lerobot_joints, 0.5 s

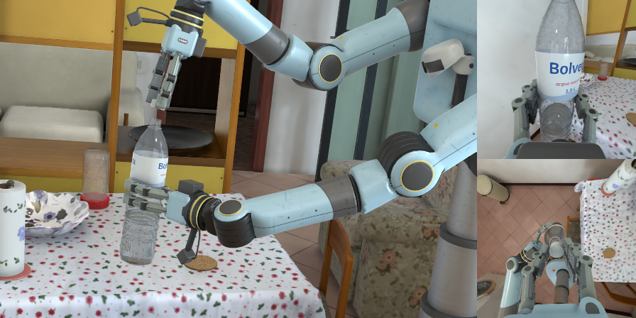R joints 64 -15 60 -5 -108 -166, 669 -78 492, 26 10 -96, -4 -99 -12, 26. L joints 44 -11 28 97 -47 -122, 694 -62 322, 58 -82 -3, -81 -57 -13, 57. Torso joints 545. Camera 959 1350 838, -29 -91 -29, -96 27 10
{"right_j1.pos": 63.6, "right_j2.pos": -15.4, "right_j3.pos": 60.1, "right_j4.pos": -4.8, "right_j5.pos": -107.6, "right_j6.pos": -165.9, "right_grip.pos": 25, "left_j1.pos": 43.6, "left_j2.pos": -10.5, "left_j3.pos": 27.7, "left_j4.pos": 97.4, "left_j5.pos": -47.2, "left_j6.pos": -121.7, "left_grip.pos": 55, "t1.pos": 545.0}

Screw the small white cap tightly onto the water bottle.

{"right_j1.pos": 61.8, "right_j2.pos": -16.0, "right_j3.pos": 61.0, "right_j4.pos": -5.6, "right_j5.pos": -106.8, "right_j6.pos": -165.9, "right_grip.pos": 0, "left_j1.pos": 43.4, "left_j2.pos": -10.5, "left_j3.pos": 28.3, "left_j4.pos": 97.1, "left_j5.pos": -47.2, "left_j6.pos": -121.4, "left_grip.pos": 50, "t1.pos": 545.1}
